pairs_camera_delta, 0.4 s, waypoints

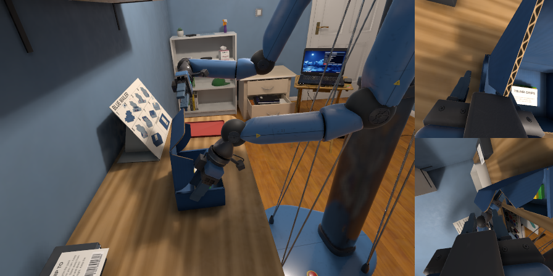R -91 -135 812, 1 75 -66, 18 65 74, 36. L -38 158 692, -50 77 39, -9 -49 87, 57. Base. Camera 565, -7 -86 -50

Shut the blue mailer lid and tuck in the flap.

R: position x=-11 y=+3 z=-44 rotation rx=+17.8 ry=-35.1 rz=+10.5 grip=+12 | L: position x=+29 y=+10 z=-41 rotation rx=+5.2 ry=+10.2 rz=-17.2 grip=+24 | base forward=+0 left=+0 turn_left=+0.0
